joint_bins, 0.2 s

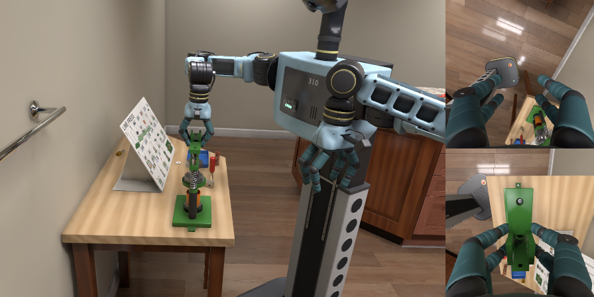R joints 79 66 -77 134 -93 95 -83, 358 -210 1036, 2 -1 -100, 87 -50 3, 27, tips 18 -21 129, 19 22 130, -19 22 131, -19 -21 130. L joints 84 85 -63 140 -74 104 46, 303 278 1115, -1 0 -100, 98 -18 -1, 54, tips 18 35 131, 19 -35 131, -19 -36 131, -19 35 131. Torso joints 760. Base. Camera 865 711 1455, -51 -77 -39, -85 53 6

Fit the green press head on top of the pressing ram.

126 129 127 129 125 126 128 28 128 128 128 128 128 128 128 128 128 128 128 128 128 128 128 128 128 128 128 123 128 128 128 128 128 128 128 128 128 128 128 128 128 128 128 128
